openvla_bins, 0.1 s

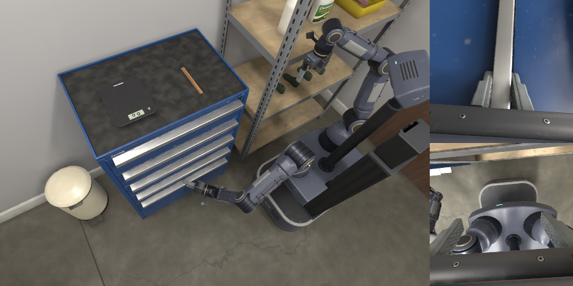R 423 -310 1128, -7 49 87, 84 -43 32, 110. L -182 246 1531, -95 -30 8, 8 -49 -87, 24. Camera 1795, 8 -49 -87

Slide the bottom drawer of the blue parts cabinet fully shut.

128 128 128 128 128 128 255 128 128 128 128 129 128 130
